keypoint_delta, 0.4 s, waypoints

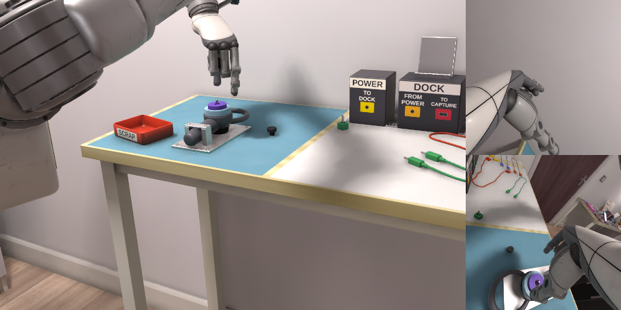R -31 273 1130, 0 100 0, 34 0 -94, 52, tips 11 4 134, 16 97 135, 6 47 80, -11 43 71. L -458 77 1393, 99 -4 10, 9 -17 -98, 104, tips 9 10 133, 25 -112 135, 6 -113 135, -11 -113 131. Base. Camera 1185, -2 36 93, 100 7 0

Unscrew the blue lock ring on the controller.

R491504503556500493442501509t500500500i500500500m500500500r500500500 L499501501501499499501499499 B500500500
